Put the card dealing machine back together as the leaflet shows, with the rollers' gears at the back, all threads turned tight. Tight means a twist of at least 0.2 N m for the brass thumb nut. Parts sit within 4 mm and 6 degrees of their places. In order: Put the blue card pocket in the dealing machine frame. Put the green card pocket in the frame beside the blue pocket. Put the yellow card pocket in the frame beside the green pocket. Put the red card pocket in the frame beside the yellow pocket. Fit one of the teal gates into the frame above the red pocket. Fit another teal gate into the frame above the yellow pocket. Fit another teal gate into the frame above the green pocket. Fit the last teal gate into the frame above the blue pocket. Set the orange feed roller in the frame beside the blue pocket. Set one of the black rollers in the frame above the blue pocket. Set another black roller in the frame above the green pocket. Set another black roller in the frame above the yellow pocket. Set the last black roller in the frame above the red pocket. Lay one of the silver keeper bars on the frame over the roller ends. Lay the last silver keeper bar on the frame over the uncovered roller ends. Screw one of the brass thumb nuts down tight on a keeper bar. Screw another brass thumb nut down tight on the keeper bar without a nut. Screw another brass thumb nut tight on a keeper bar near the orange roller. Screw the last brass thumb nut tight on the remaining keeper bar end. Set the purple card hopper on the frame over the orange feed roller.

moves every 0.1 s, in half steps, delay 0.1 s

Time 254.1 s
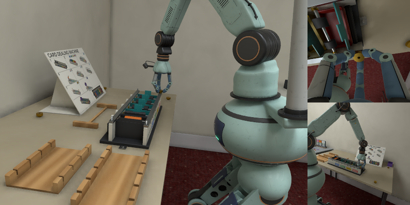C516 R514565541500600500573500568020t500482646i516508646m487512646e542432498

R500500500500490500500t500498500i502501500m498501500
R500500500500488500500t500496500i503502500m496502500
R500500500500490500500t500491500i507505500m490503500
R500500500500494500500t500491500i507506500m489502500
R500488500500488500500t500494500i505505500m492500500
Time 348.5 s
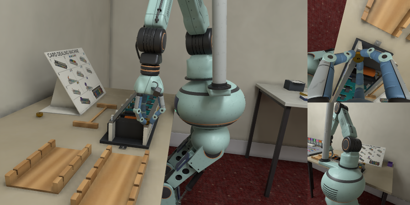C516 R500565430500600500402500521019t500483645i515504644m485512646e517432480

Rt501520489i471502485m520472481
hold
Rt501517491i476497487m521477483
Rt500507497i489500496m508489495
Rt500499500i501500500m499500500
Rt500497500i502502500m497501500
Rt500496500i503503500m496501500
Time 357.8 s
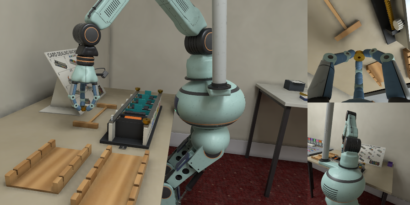C516 R443564450495600495539497408020t500482646i517510646m486509646e493441494

R543486474497464499500t501507497i488494494
R543488474497466499500t501506497m510496495
R543488474498466501500
R545486473498464501500
R546486475497464502500t501507497i487493494m511495495
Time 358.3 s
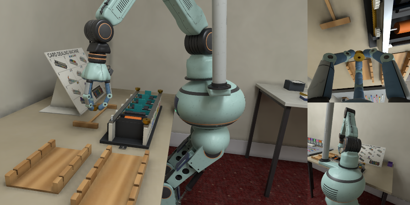C516 R455560443496600492567496426021t500482646i517510646m485509646e499436493

R546486475497464502500t501508497i486493493m512495494
R544488476497466502500t501508497
R541490475497466502500t501508497
R539496476498468501500
R529508483498476501500
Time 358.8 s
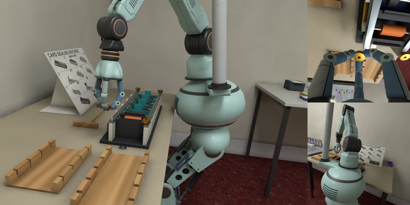C516 R467557436497599488588497452020t500482646i517510646m486509646e506432492

R517516489497486499500t501507497i487494494m511495495
R507512496
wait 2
Rt501506497i488494494m510496495
Rt501506497
Rt501506497
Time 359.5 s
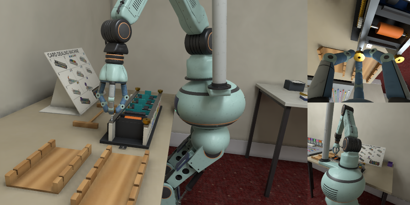C516 R471559434499599487592496460021t500482646i517510646m485509646e506433490

Rt501507497i486493493m511496495
R500500500501500502500t501508497i486492493m512495495
Rt501508497i485492492m513495494
Rt501508497
Rt501507497i486493493m512495494
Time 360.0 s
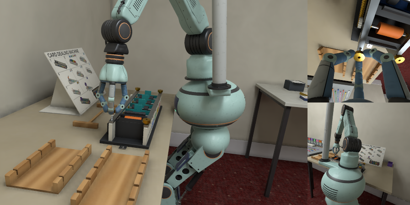C516 R471559434498599487592497460020t500482646i517510646m486509646e506433490

R500506500
R501512502t501507497i487494494m511496495
R501510502
hold
R500500500502500499500
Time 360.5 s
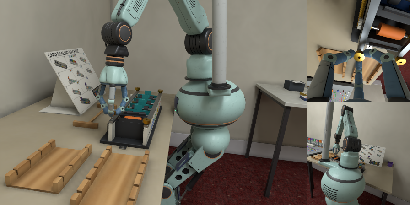C516 R471561434498599487592497460021t500482646i517510646m486509646e506433489

hold
hold
Rt501506497i488494494m510496495
R500500500501500502500t501506497
R499502498t501506497
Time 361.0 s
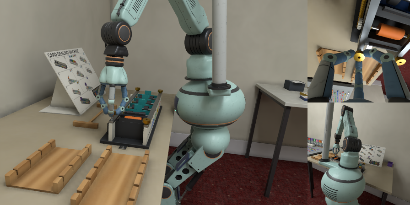C516 R471561434498599488592497460021t500482646i517510646m485509646e506434489

R501506497t501507497i486493493m511496495
R500510500502500499500t501508497i485492492m512495494
R501510502t501508497i484492492m513495494
R500512500t501508497i486493493
R500512500t501508497
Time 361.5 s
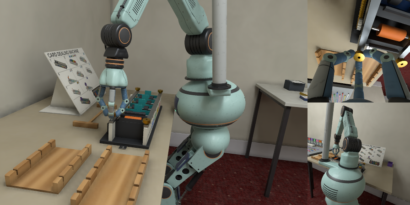C516 R471563434498599489592497460020t500482646i517510646m486508646e505435488

R500510500
hold
Rt501506497i487493494m511495495
R500500500
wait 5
Rt500503499i493497497m506498498
Rt500501500i499500500m501500500
Rt500498500i502501500m498501500
Rt500496500i503502500m496502500
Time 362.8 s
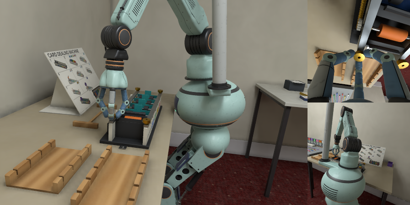C516 R471564434498599489592497460022t500481646i518511646m485509647e505435487

Rt500493500i506503500m493504500
Rt500493500i506503500m493504500
Rt500496500i503501500
Rm498501500
hold
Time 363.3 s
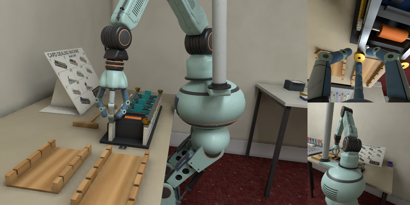C516 R471564434498599489592497460038t500473646i524513646m477513646e505436487

hold
R500500500503500501500
R500500500504500499500
R500500500509500499500
R500500500511500498500
R501500497511500498500
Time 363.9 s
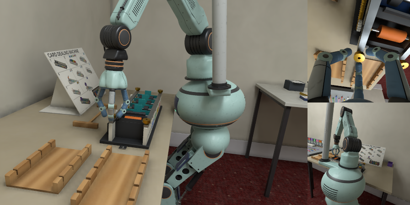C516 R471564434499600493592498460038t500473646i524513646m477513646e505436486

R502500499509500499500
R500500500507500500500
hold
hold
hold
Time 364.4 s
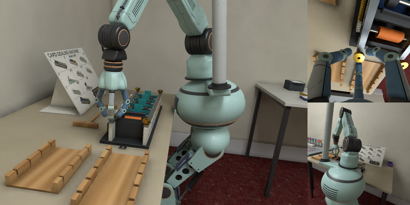C516 R471564434499600500592500460038t500473646i524513646m477513646e505438484

Rt500504500i492495500m504498500
R500500500500502500500
R500500500500504500500t500504500i496498500m504498500
R500500500500508500500t500504500i497498500m504497500
R500500500500516500500t500504500i499500500m504497500
R500500500500526500500t500504500m504498500
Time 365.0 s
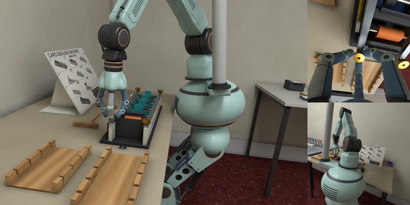C516 R471564434499600500590501456025t500479646i518510647m482510647e505438484

R500500500499548498500t500503498i493497497m505497497
R500500500499570498500t500507496i487493493m510494494
R500500500500590500500t500509495i485492492m512492493
R499498498500600500500
R499498498500606500500t500510495i483493491m514491492
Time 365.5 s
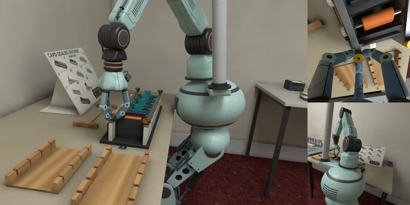C516 R471564434500600500548500412021t500481645i516508646m484510646e504438484

R497498499498606501500t500513494i480492489m516489490
R498498501498608501500t500515493i478491487m518488488
R500498500499606498500i476490486m519487487
R497498499499606498500
R497498499500606500500i477491487m519487488
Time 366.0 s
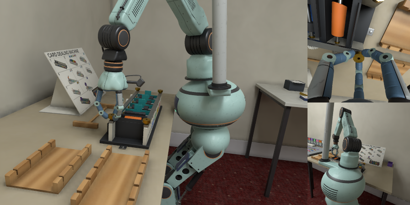C516 R471565434500600500453500412020t500482645i516507646m485509645e504438484

R498498501498606501500
R498498501498606501500
R498498501499606498500i478492488m518487489
R498498501499606498500
R498498501500606500500
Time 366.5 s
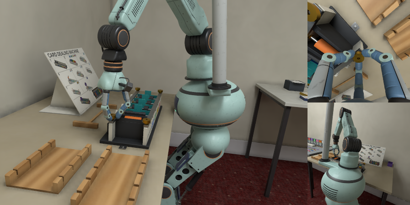C516 R471565434500600500400500490020t500482645i516507646m485509645e504438484

R500498500500608500500
R500498500500606500500t500514493i479493488m518488489
R498498501498606501500
R500498500498604501500
R500498500500604500500
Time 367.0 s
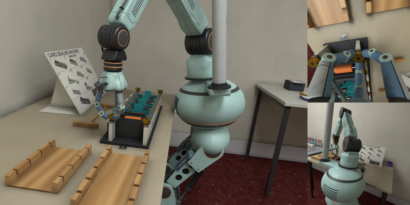C516 R471565434500600500438500578020t500482645i515508646m484509646e504438484

R500498500500606500500
R500498500500602500500
R500496500498584501500
R500498500498562501500
R500498500500534500500i480493489m518488489
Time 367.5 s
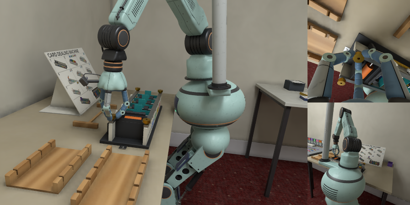C516 R471565434499600500520500598020t500482645i515508646m484509646e504438484

hold
R500498500500502500500
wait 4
R500496500
hold
hold
R502496499500498500500t500507497i490496495m510494495
